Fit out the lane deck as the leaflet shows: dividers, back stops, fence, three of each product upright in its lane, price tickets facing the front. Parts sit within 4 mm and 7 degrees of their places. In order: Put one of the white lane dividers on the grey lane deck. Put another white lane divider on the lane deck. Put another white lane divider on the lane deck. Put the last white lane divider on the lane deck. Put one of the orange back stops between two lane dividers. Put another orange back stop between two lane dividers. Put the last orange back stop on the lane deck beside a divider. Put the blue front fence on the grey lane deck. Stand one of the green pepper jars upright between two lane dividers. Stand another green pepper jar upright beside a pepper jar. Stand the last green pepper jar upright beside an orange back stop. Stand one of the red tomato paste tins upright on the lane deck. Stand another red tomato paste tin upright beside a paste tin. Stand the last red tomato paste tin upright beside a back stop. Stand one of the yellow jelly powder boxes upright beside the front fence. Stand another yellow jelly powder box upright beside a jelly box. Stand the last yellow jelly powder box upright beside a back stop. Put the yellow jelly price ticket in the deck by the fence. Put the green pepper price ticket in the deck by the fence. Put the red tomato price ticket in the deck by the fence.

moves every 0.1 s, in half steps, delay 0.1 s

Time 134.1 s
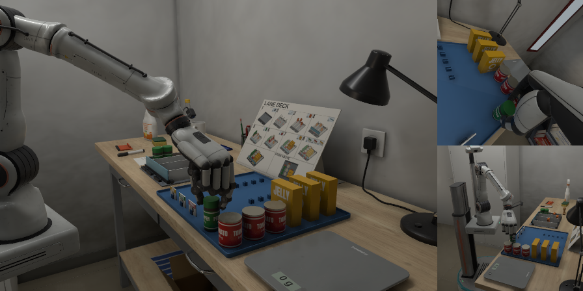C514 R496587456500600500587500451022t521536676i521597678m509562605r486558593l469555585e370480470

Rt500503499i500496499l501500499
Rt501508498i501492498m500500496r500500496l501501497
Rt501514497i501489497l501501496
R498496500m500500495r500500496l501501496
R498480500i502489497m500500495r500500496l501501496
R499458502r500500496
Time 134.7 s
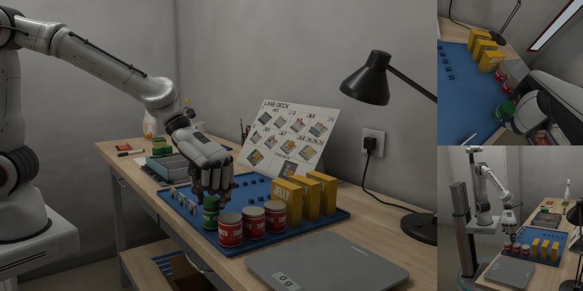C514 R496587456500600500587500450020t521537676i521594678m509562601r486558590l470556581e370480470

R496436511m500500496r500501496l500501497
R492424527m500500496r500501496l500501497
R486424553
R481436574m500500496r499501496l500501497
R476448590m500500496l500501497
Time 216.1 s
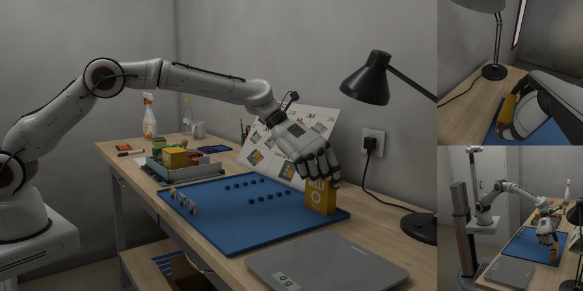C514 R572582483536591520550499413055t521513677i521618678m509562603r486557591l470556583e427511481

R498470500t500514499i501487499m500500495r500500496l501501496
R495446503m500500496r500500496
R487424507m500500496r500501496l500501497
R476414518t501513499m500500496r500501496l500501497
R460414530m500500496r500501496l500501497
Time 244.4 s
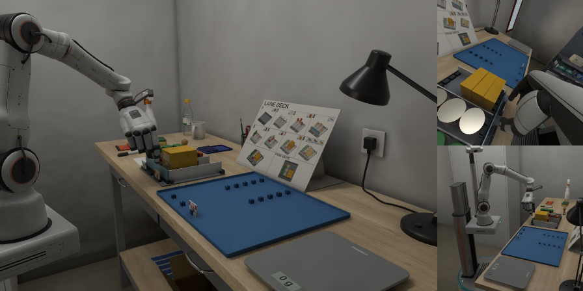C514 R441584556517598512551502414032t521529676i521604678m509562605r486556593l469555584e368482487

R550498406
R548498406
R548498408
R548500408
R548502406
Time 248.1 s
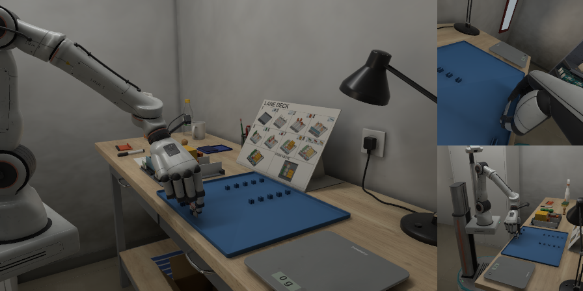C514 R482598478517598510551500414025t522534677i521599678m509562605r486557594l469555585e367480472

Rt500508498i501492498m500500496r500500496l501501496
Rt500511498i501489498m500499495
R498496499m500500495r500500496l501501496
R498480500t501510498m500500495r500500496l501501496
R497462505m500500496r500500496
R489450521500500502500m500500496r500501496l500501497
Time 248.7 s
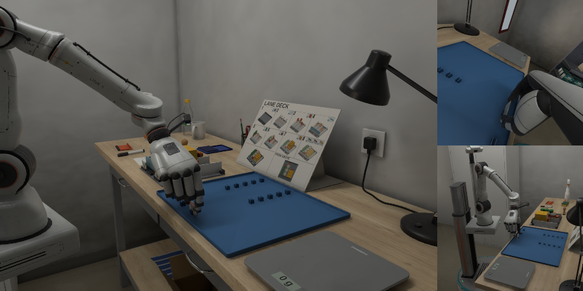C514 R482596478517598510551500414023t521535676i521598678m509562599r486557588l470557579e365480472

R477446542503500503500m500500496r500501496l500501497
R464456566
R458470582505500503500m500500496r500501496l500501497
R452480592
R451488590505500505500i502490498m500501497r499501497l500501497
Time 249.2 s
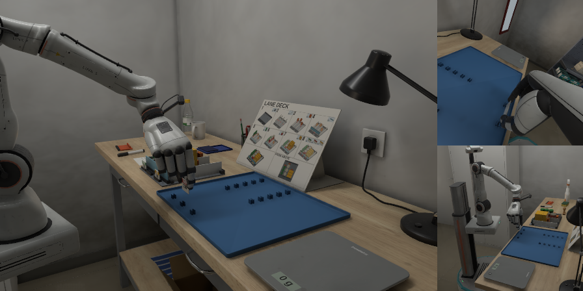C514 R475584492516598512551502414023t521536676i521598678m509562593r486558583l470558575e358480469

R453492589507498504500m500502498r499502498
R454496591507498504500
R452498592506498507500
R450500592506500507500
R450500592507500504500
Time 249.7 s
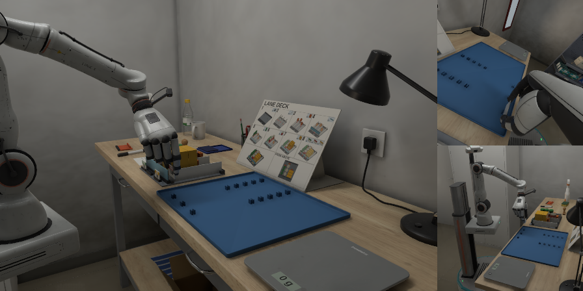C514 R461581517514598516551506414024t521536676i522598678m509564590r486560579l469559572e359480469

R452500592507498504500
R452502592507498504500
R452504592507500504500
R452506592507500504500
R451508590507498504500
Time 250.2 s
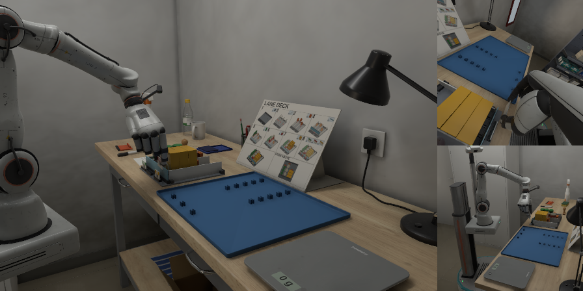C514 R448582543512597520550511414024t521536676i522598678m509564590r486560579l469559572e364480476

R451510590507498504500
R455514587507498504500
R461524571505498505500
R470532554505500505500
R484536528
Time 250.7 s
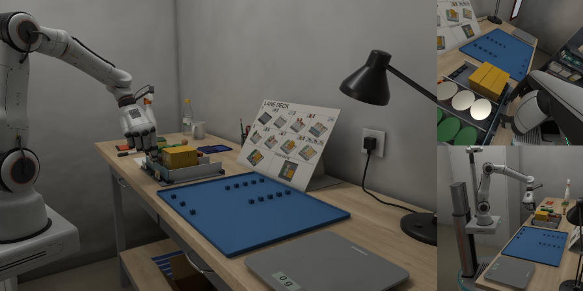C514 R435585566509597524550516415024t521536676i522598678m509564590r486560579l469559572e369482489

R496536509
R500524498
hold
hold
hold
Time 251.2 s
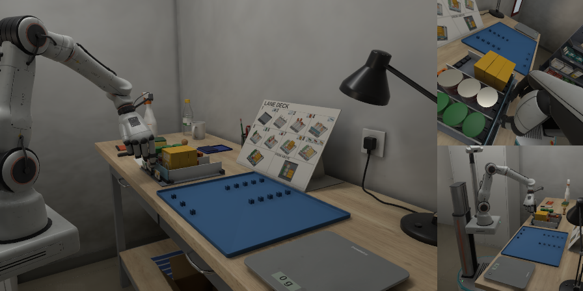C514 R433592571508596525550518415024t521536676i522598678m509564590r486560579l469559572e370483493

hold
hold
R500502502
R500504502
R500506500
R500508498
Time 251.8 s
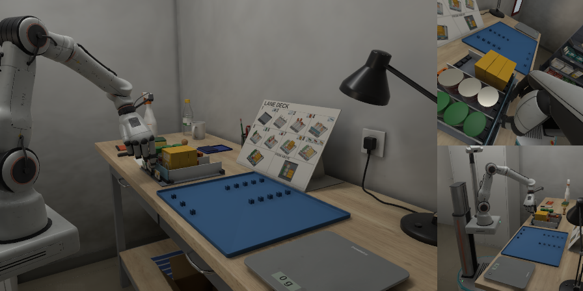C514 R433593571508596526550518415024t521536676i522598678m509564590r486560579l469559572e370483494

R500508498
R501506496
R503504493
R503502493498502499500
R501500496
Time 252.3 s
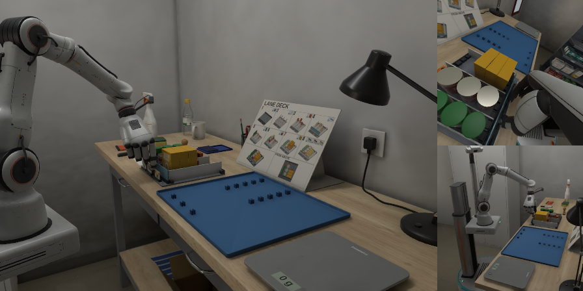C514 R433595570508596525550518415024t521536676i522598678m509564590r486560579l469559572e371484494

R500502498495500497500
R500502500493500496500
R498502500
R500502498498500499500
R500502498
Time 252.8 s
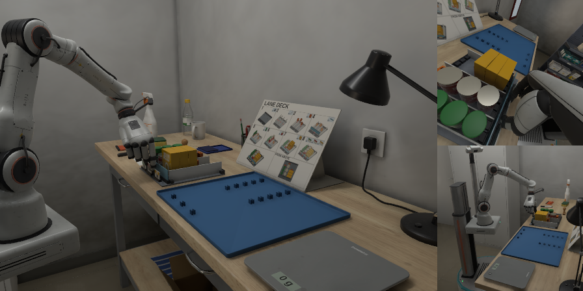C514 R433596571511597521550513414024t522535676i522597678m509564590r486560579l469559572e371484497

R500504498
Rt502511498i500491498m500500499r500502500
hold
hold
Rt501505499i501496499r500499500
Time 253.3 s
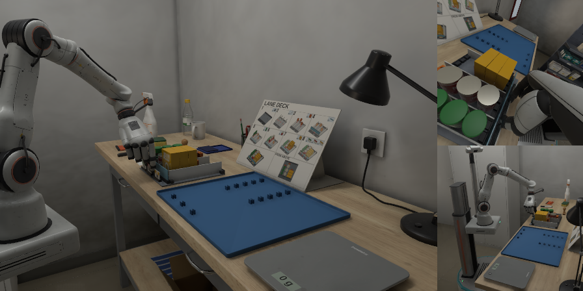C514 R433596571511597521550513414025t522535676i521597678m509564589r486561580l469559572e371485498

R501500496t499500500i501500500m500500501
Rt500499500i501501500
R503498495t500499500i500502500
Rt500499500i500503500
R501496496t500499500
R499494496
R500492498
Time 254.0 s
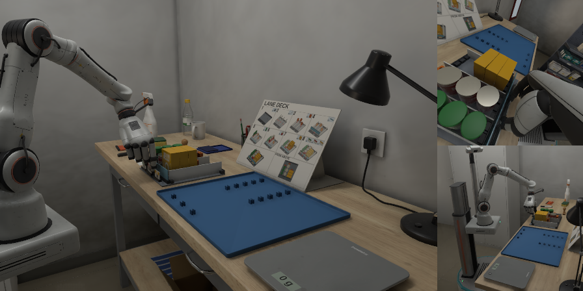C514 R434596570511597521550513414029t522532676i522600678m509564590r486560580l469559572e371485497

R500488498i500501500m500499503r500499502l500499502
R500482498t500499500m500499508l501496504
R501478498m500498510r500498509l501497507
R502476500i500501500m500499510r500498506l501499505
R500472498m500500507l501500503
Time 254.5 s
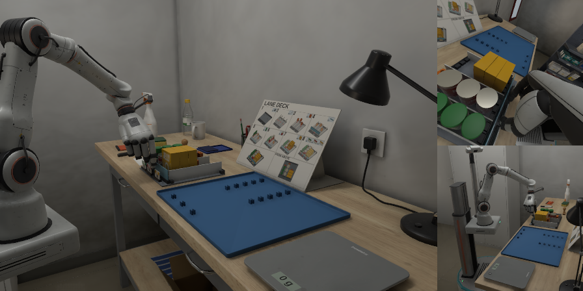C514 R434593570511597521550513414029t522531676i522601678m509562597r486559583l469556576e370484496

R500466498m500500505r500500503l500501504
R495452495r500500503l500501504
R489438490
R481426480r500500503l500500502
R470422468
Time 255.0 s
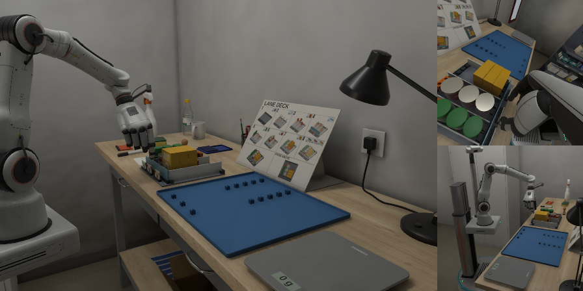C514 R432581569511597521550513414030t522531676i522602678m509561605r486558590l469557582e368482491

R459422458r500500503l501499501
R452426454l501499501
R454438455
R460450460
R468468471
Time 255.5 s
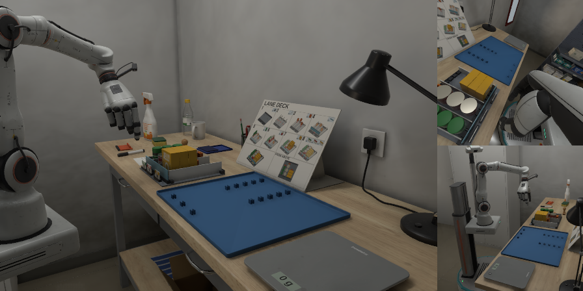C514 R422561559511597522550513414030t522531676i522602678m509561605r486558594l470556584e362480474

R479482480
R491494490
hold
hold
hold
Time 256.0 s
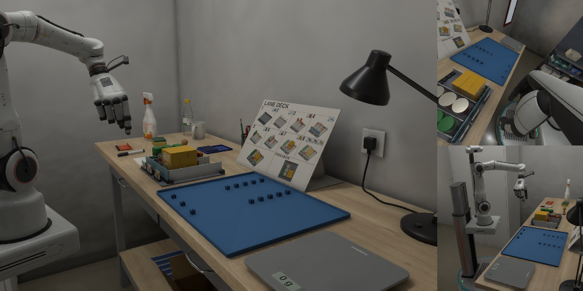C514 R417556554511597521550513414030t522531676i522602678m509561605r486558594l470556584e360480468

hold
hold
hold
hold
hold
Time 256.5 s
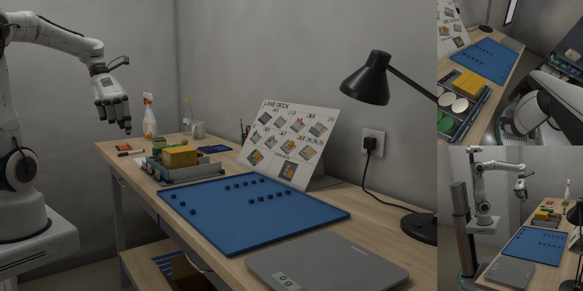C514 R417556554511597521550513414030t522531676i522602678m509561605r486558594l470556584e360480469

hold
hold
hold
